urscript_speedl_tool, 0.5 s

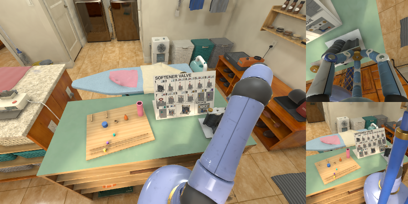R 481 588 525, -1 100 -1, 70 0 -71, 19, tips 0 -17 147, 16 9 146, -15 9 146. Base. Camera 750, 0 72 69, 100 0 0

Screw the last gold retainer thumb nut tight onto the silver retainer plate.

speedl(in_tool([0.000, -0.001, 0.000, 0.00, 0.00, 2.15]), a=5)
rq_move(247)
set_thumb([0.000, 0.000, 0.000])
set_index([0.000, 0.000, 0.000])
set_middle([0.000, 0.000, 0.000])
set_base([0.000, 0.000, 0.000])
